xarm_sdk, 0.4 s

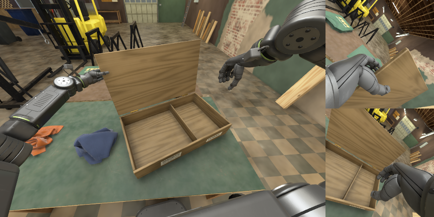R 415 -308 483, 0 0 -100, 100 0 0, 34, tips 13 16 105, 18 62 105, 3 62 105, -11 63 102, -23 65 92. L 749 166 414, 23 -97 0, -95 -23 21, 49, tips 13 -9 104, 17 -70 105, 3 -70 105, -10 -70 102, -23 -72 92. Base. Head -12 45. Camera 134 -17 692, 69 -15 -71, -21 -98 0
right.set_servo_cartesian([415.1, -307.7, 482.5, 179.8, 0.1, 90.0])
right.set_gripper_position(354)
right.move_thumb(12.9, 16.2, 104.7)
right.move_index(18.1, 62.3, 105.1)
right.move_middle(3.5, 62.4, 105.1)
right.move_ring(-10.7, 63.0, 102.1)
right.move_little(-22.9, 64.7, 91.9)
left.set_servo_cartesian([749.5, 166.5, 413.6, 89.6, -77.6, 13.8])
left.set_gripper_position(517)
left.move_thumb(12.6, -8.6, 104.4)
left.move_index(17.2, -70.2, 104.9)
left.move_middle(3.1, -70.4, 104.8)
left.move_ring(-10.3, -70.3, 102.5)
left.move_little(-23.2, -71.8, 91.6)
base.move(0.0, 0.0, 0.0)
head.move(-11.9, 45.0)

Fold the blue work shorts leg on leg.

right.set_servo_cartesian([416.6, -308.3, 477.8, 179.8, 0.1, 90.0])
right.set_gripper_position(392)
right.move_thumb(12.9, 13.2, 104.7)
right.move_index(18.1, 65.3, 105.1)
right.move_middle(3.5, 65.4, 105.1)
right.move_ring(-10.7, 65.0, 102.1)
right.move_little(-22.9, 66.7, 91.9)
left.set_servo_cartesian([749.1, 177.2, 413.1, 89.5, -77.5, 13.9])
left.set_gripper_position(542)
left.move_thumb(12.6, -6.6, 104.4)
left.move_index(17.2, -72.2, 104.9)
left.move_middle(3.2, -72.4, 104.8)
left.move_ring(-10.3, -72.3, 102.5)
left.move_little(-23.3, -71.9, 91.6)
base.move(-0.1, 0.0, 0.0)
head.move(-11.8, 45.0)
